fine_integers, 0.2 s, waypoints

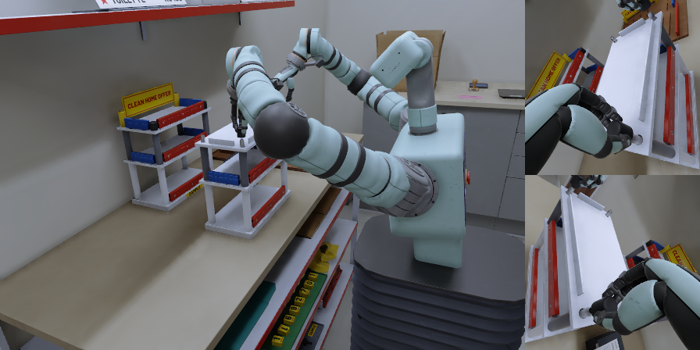R 483 -135 1211, 2 -1 -100, 71 70 1, 15, tips 13 24 104, 18 52 105, 4 51 105. L 482 135 1206, 2 0 -100, -71 71 -2, 15, tips 13 -26 104, 17 -54 105, 3 -53 105. Base. Camera -2 993 1507, 41 -82 -40, -90 -43 -5
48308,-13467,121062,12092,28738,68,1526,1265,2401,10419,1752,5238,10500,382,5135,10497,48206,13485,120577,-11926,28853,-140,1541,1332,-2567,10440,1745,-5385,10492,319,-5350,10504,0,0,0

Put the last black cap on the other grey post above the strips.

48244,-13381,120589,11949,28818,131,40,1361,3866,10002,1698,4331,10196,430,4551,10317,48161,13491,120549,-11930,28850,-132,41,1424,-3653,10135,1755,-4783,10296,349,-4875,10325,-8,-1,5
